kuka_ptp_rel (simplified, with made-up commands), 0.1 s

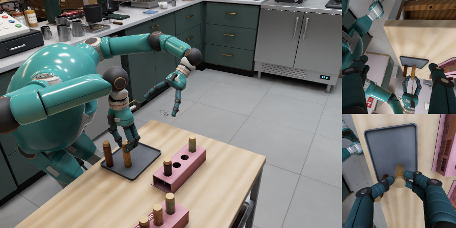R joints 125 109 -80 120 -70 94 -112, 408 -373 933, 0 0 -100, 87 -48 0, 19, tips 0 -18 145, 12 18 146, -12 18 147. L joints 123 37 -78 67 -36 81 23, 482 -101 937, -51 -53 -67, 81 -57 -17, 126, tips 0 75 145, 12 -74 147, -12 -74 147. Torso joints 344. Base. Camera 671 -1083 1491, -13 85 -52, 99 13 -3

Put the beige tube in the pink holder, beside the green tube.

R: GRIP(1.9)
R: SET_thumb({thumb_x 0.0, thumb_y 5.4, thumb_z -1.9})
R: SET_index({index_x 0.0, index_y -4.1, index_z -1.0})
R: SET_middle({middle_x 0.0, middle_y -4.2, middle_z -0.9})
